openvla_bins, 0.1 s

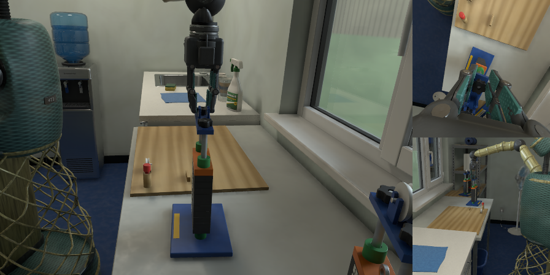R -11 -81 729, -4 94 35, 98 -2 17, 28. Base. Camera 494, 4 -94 -35

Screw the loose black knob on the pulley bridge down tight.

131 128 127 127 171 144 51 128 128 128
